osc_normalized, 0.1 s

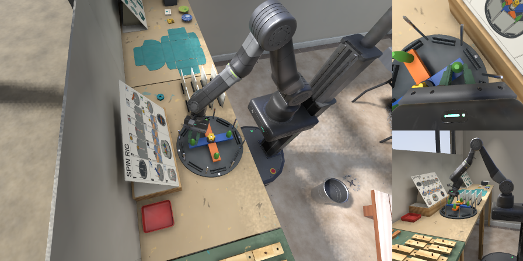R 567 33 81, 29 43 -85, 82 -57 0, 25. Base. Camera 692 405 917, -17 -45 -88, -95 31 2

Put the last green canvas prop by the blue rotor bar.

[0.000, 0.000, 0.000, 0.000, 0.000, 0.000, 0.24, 0.000, 0.000, 0.000]
